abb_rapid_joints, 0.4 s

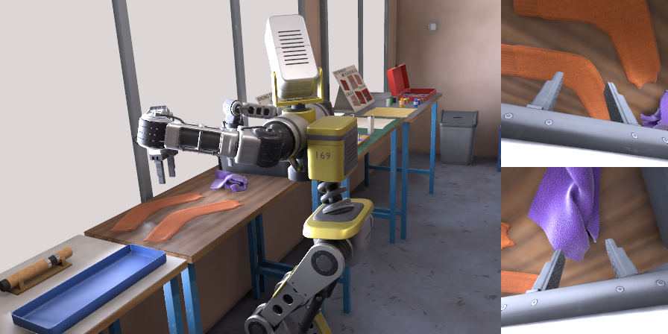R joints 75 49 -67 118 -93 105 -93, 382 -190 101, 0 -1 -100, -35 -94 1, 62. L joints 107 35 -101 95 -76 88 -112, 465 144 137, 0 0 -100, 17 -99 0, 62. Torso joints 329. Base. Camera -530 1356 614, 46 -84 -29, -88 -47 -7
T_ROB_R: MoveAbsJ [75.0,49.2,-66.6,118.2,-93.3,105.5,-92.7], vmax, fine, tool0;
T_ROB_R: g_MoveTo 62.0;
T_ROB_L: MoveAbsJ [106.7,35.1,-101.2,94.5,-76.4,87.5,-112.3], vmax, fine, tool0;
T_ROB_L: g_MoveTo 62.0;
Set_torso [329.4];
Set_base [0.0,0.0,0.0];

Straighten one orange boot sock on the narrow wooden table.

T_ROB_R: MoveAbsJ [78.8,34.0,-74.9,105.1,-96.7,101.1,-81.6], vmax, fine, tool0;
T_ROB_R: g_MoveTo 49.0;
T_ROB_L: MoveAbsJ [103.0,43.2,-103.8,90.5,-80.8,84.9,-120.5], vmax, fine, tool0;
T_ROB_L: g_MoveTo 49.0;
